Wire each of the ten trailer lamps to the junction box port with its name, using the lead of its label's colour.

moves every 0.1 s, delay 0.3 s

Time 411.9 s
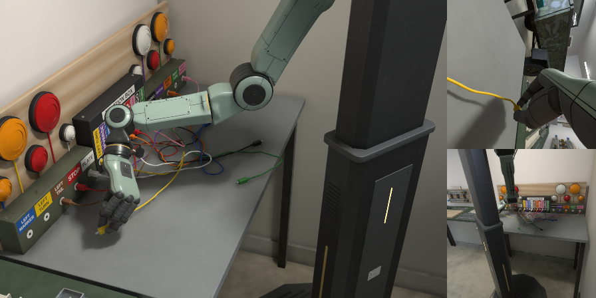C531 R427699490451577459563500423000t519543649i522570650m508554576r487551568e516634546

R497500497500501500500
R493500493500503500500
R488501487500505501500t504519494i503482493
R485503482500507501500
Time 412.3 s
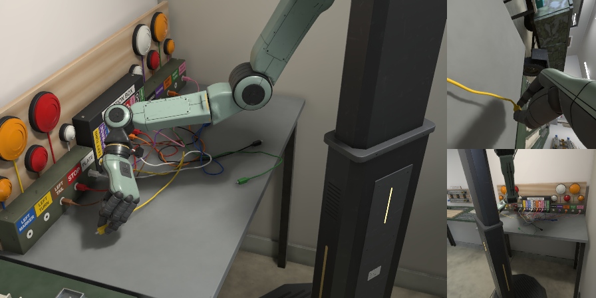C531 R427699490451577459563500423000t519543649i522570650m508554576r487552568e516634546

R480503478500509500500
R477502476500510500500
R478501480500512501500
R480501486500513501500
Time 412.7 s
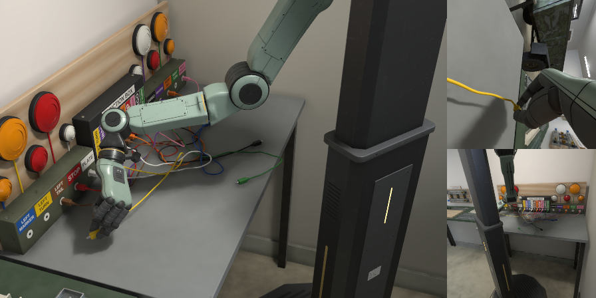C531 R422700485448577463558500418000t520543649i523570650m508554576r487552568e513632543

R484499495500515500500
R487497503500516500500
R490498510500517501500
R490497514500518501500
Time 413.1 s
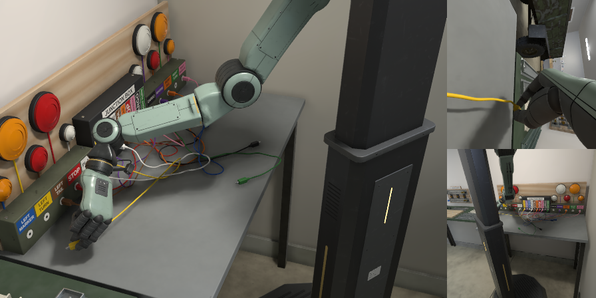C531 R411701477442577473543500410000t520543649i523569650m508554576r487552568e508628538

R490497515500518501500
R489496514500518501500
R490498514500518500500
R490499515500518500500t505519493
